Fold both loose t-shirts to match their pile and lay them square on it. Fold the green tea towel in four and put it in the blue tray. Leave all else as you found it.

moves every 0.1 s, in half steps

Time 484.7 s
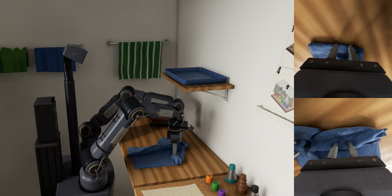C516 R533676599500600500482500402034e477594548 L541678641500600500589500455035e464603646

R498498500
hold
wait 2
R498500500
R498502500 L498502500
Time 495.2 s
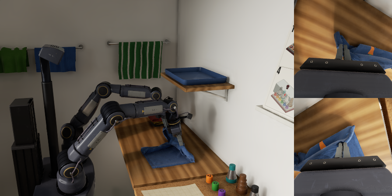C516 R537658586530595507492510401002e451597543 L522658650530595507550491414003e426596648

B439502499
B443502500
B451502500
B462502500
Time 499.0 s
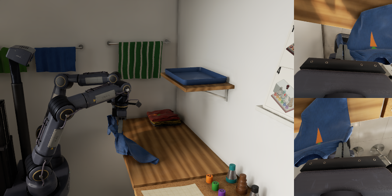C516 R459635576491600498515500401002e402586530 L444635640495600499529500404003e369583651

R441522490495494528500 L441522490494506523500
R449528489495494526500 L449528491494506523500
R457532492496494524500 L454530493494506521500
R469530493496494520500 L466528495496506518500
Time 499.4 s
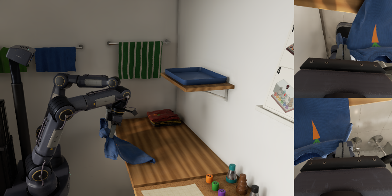C516 R447640574472596494520500402002e402587529 L433640638478597494524500403003e368583652

R478522496497496514500 L478522496497504512500
R488510497499498508500 L488512497
R494502499 L496502500500502502500
L498498500
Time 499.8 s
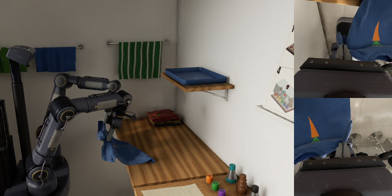C516 R443644573463593492522500402002e403587529 L429644637470595493522500402003e369583652

hold
hold
hold
hold
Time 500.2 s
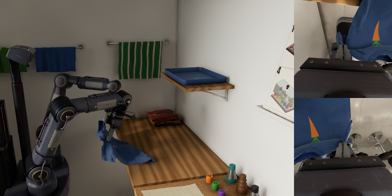C516 R443644573463593492522500402002e403587529 L429644637470595493522500402003e369583652

hold
hold
hold
hold
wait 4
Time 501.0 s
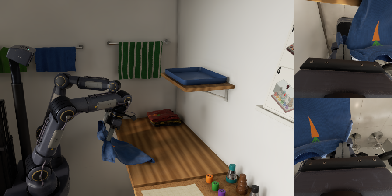C516 R443644573463593492522500402002e403587529 L429644637470595493522500402003e369583652

R498484500501500494500 L498484500500500496500
R498468500501500488500 L498468500503500492500
R498448500504500482500 L496448500503500486500
R498436500504500478500 L498436500504500482500
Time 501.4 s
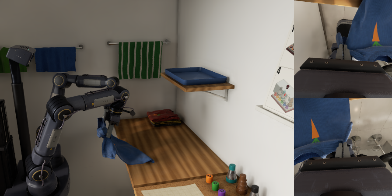C516 R444638573471595493522500402002e399586528 L429638637476597494522500402003e366582653

R498430500504500476500 L498430502504500478500
R498428500505500474500 L498430502506500479500
R498428500507500473500 L498428500506502479500
R498430500507498473500 L498428500504502478500
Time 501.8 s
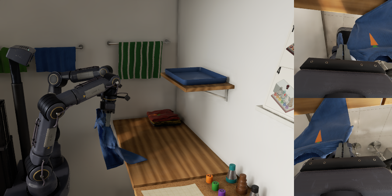C516 R443623573489599498522500402002e392583525 L429623637491600498522500402003e359580654

R498432500505498472500 L498430500504500476500
R496434502505500474500 L498436500506500477500
R496434500505500474500 L496436500507500475500
R496436498505500474500 L496436500505500474500
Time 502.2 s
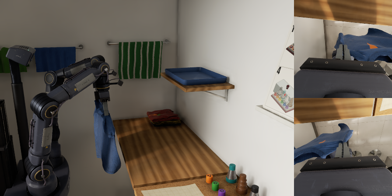C516 R443608573509600502522500403002e386582523 L429609637509600502522500403003e353580655

R496438500507500473500 L496436500505502474500
R496440500507500473500 L496440500507500475500
R494438499505500472500 L494440499507500473500
R494438499505500472500 L494438499507500473500
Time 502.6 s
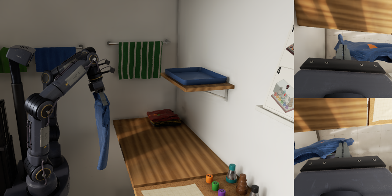C516 R443597573526596506522500402002e382581521 L428597637526596506522500403003e348579656

R494442499507500475500 L492442497507500475500
R492444497507500475500 L492442497507500475500
R492448497505500474500 L492446499505502474500
R492450497505500474500 L492452499505502474500
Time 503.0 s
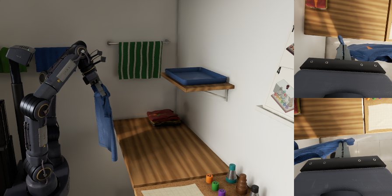C516 R442583573547588510522500402002e378581519 L427583636547588510522500402003e345579658

R494460499504500480500 L494462499504500480500
R494474499503500486500 L496472500503500486500
R498486500
L496496500
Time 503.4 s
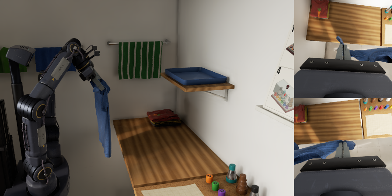C516 R441577573556582513522500402002e376581517 L426577636556582512522500402003e343580659

hold
hold
hold
hold
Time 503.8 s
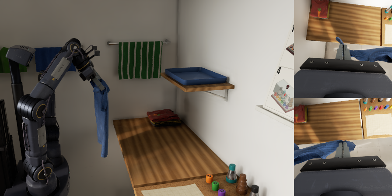C516 R441577573556582512522500402002e376581517 L426577636556582512522500402003e343580659

hold
hold
hold
hold
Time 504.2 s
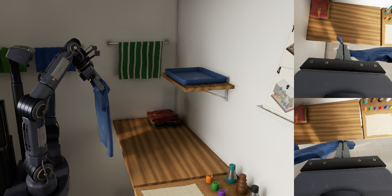C516 R441577573556582512522500402002e376581517 L426577636556582512522500402003e343580659

hold
hold
hold
hold
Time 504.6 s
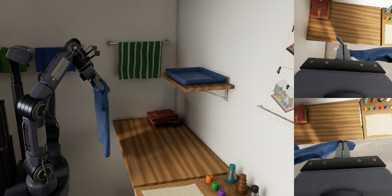C516 R441577573556582512522500402002e376581517 L426577636556582512522500402003e343580659

hold
hold
hold
hold
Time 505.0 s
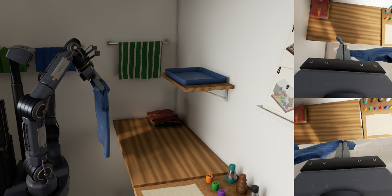C516 R441577573556582512522500402002e376581517 L426577636556582512522500402003e343580659

hold
hold
hold
hold
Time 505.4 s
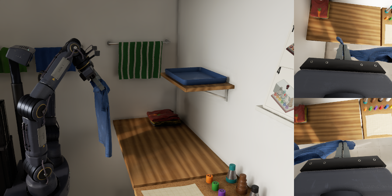C516 R441577573556582512522500402002e376581517 L426577636556582512522500402003e343580659

hold
hold
hold
hold
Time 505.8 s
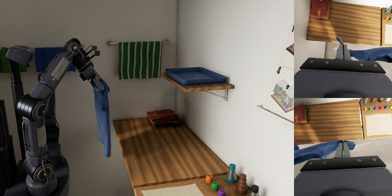C516 R441577573556582512522500402002e376581517 L426577636556582512522500402003e343580659

hold
hold
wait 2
R496510500500500504500 L498510500500498504500
R496524500497500510500 L498524500497496510500
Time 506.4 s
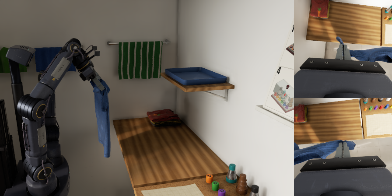C516 R441577573555582512522500402002e376581517 L426577636556582512522500402003e343580659

R498538500496500516500 L498540500494494516500
R500548500496500522500 L498550500492492519500
R498558500494500523500 L498556500492490523500
R498564500493498525500 L498562500491490525500
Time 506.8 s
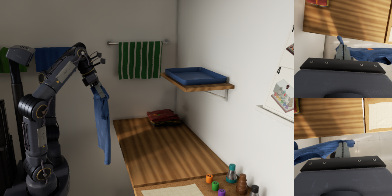C516 R441588573542590509522500402002e377581518 L426588636542590511529498404003e344580659

R498562500495500526500 L498562500491490525500
R498564502495500526500 L498564500491490525500
R498566500493500525500 L498566500491490525500
R496566500493500525500 L498568500489490525500
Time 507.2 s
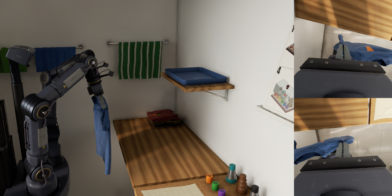C516 R441603573524597505522500402002e380581519 L427603636523597507536498407003e347579658

R496566500495500526500 L496568500489490525500
R498568500496500524500 L496568502492490523500
R500570500496500520500 L498570500494486518500
R500574500496500518500 L500574500496482516500
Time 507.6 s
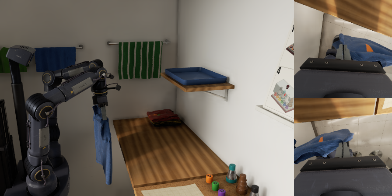C516 R441618573506600501522500402002e383582520 L427618636506600502545499411003e350580657

R502578500496500518500 L502576500499480514500e513500487
R504580500496500516500 L504578502497480514500
R506578501496498516500 L506578501497480514500
R508576501496500516500 L508578503499480514500
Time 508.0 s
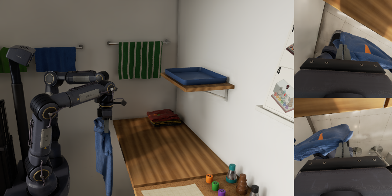C516 R442635573493600498522500402002e388582522 L428635637495600500557502418003e355580655

R510574503496500516500 L510574503499480514500
R512570503497500514500e545512513 L512570503497480512500
R522564504497500510500 L522564504499484508500
R531560507499500506500 L531560507502488502500
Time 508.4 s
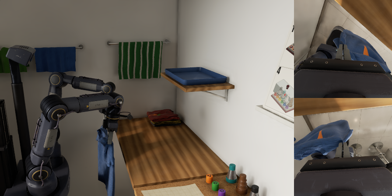C516 R446651574483598496522500402002e397585525 L431651637486599497568507427003e363581652

R543552510500500504500 L543554510500490500500
R549546511 L549546511500490500500
R545536511500500502500 L545536511502492500500
R533524507 L531522507502494498500
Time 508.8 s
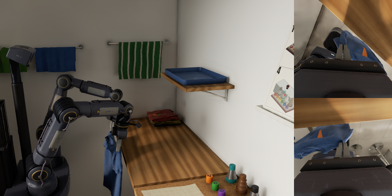C516 R456662576480598496522500402002e407589530 L441662640485599497573509432003e374584649

R516510504 L516510504
hold
hold
hold
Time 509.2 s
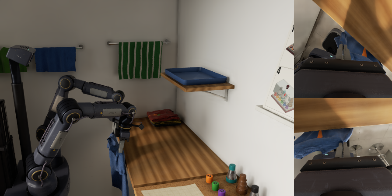C516 R458663577480598496522500402002e409590532 L444663640487599497574508433003e376585648

hold
hold
hold
hold
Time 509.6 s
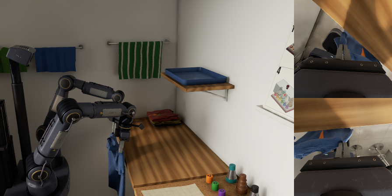C516 R458663577480598496522500402002e409590532 L444663640487599497573508433003e376585648

hold
hold
hold
hold
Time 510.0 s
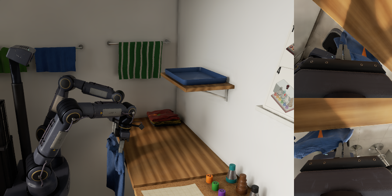C516 R458663577480598496522500402002e409590532 L444663640487599497573508433003e376585648

hold
hold
hold
hold
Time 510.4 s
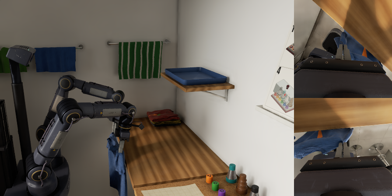C516 R458663577480598496522500402002e409590532 L444663640487599497573508433003e376585648

hold
hold
hold
hold
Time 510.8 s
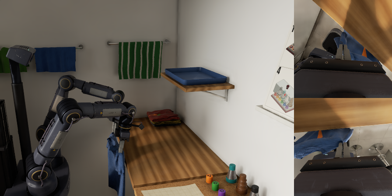C516 R458663577480598496522500402002e409590532 L444663640487599497573508433003e376585648

hold
hold
hold
hold
